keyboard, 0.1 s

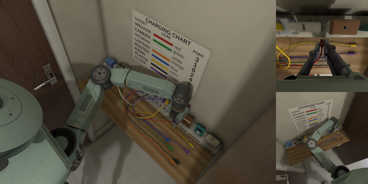R 200 893 510, 5 100 4, 71 -1 -71, 12. Base. Camera 960, 1 79 62, 100 -1 0

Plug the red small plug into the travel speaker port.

> a10 r20 s5 x9
